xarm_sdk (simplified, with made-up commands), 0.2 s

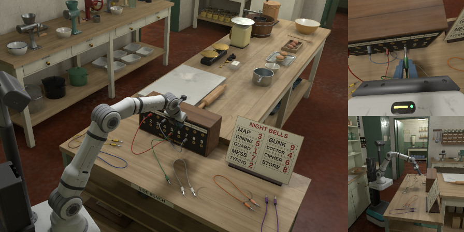R 750 108 225, 46 16 -87, 32 -95 -1, 13. Base. Camera -282 -1109 1297, 53 65 -54, 80 -60 6
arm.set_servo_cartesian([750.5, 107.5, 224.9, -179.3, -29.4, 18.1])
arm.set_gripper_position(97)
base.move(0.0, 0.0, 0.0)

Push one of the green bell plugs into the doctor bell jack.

arm.set_servo_cartesian([760.0, 112.5, 196.6, -179.5, -29.7, 19.7])
arm.set_gripper_position(0)
